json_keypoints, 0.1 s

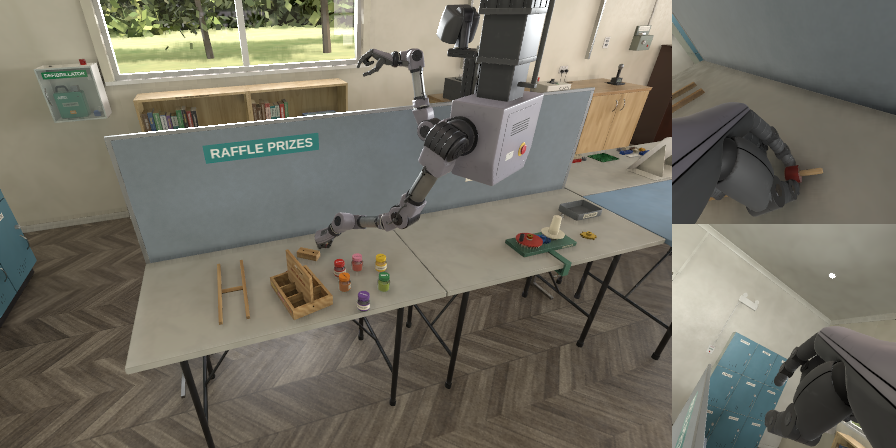R 645 -37 1528, 41 68 -61, 48 41 78, 15, tips 15 25 124, 22 68 126, 5 43 74, -11 40 66, -27 38 59. L 590 263 779, 17 -24 -96, -79 -61 1, 4, tips 14 -33 124, 22 -59 125, 5 -43 69, -11 -40 61, -27 -38 55. Base. Camera -575 1248 1789, 64 -58 -50, -68 -73 -2
{"right": {"points": [594.8, -117.8, 1601.6, 636.1, -43.9, 1514.8, 653.1, -29.6, 1542.2], "thumb": [15.0, 25.3, 124.1], "index": [22.3, 67.8, 125.6], "middle": [5.0, 43.3, 74.1], "ring": [-11.3, 40.3, 65.7], "little": [-27.1, 37.7, 59.3]}, "left": {"points": [569.5, 291.9, 893.2, 581.1, 256.0, 778.7, 599.8, 270.4, 778.5], "thumb": [14.2, -32.7, 123.7], "index": [21.5, -59.0, 124.7], "middle": [5.0, -43.4, 68.6], "ring": [-11.4, -40.4, 61.2], "little": [-27.1, -37.5, 55.3]}, "base": [0.0, 0.0, 0.000]}

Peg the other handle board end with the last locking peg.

{"right": {"points": [594.7, -117.8, 1601.6, 635.9, -43.9, 1514.6, 653.1, -29.4, 1542.4], "thumb": [15.1, 25.2, 124.1], "index": [22.7, 67.7, 125.6], "middle": [5.0, 43.2, 73.4], "ring": [-11.5, 40.3, 65.8], "little": [-27.3, 37.7, 59.4]}, "left": {"points": [569.5, 291.9, 909.2, 582.6, 257.1, 794.7, 598.4, 269.3, 794.5], "thumb": [16.2, -38.7, 121.7], "index": [20.5, -53.0, 122.7], "middle": [5.0, -43.4, 65.6], "ring": [-11.4, -40.4, 59.0], "little": [-27.1, -38.5, 53.2]}}
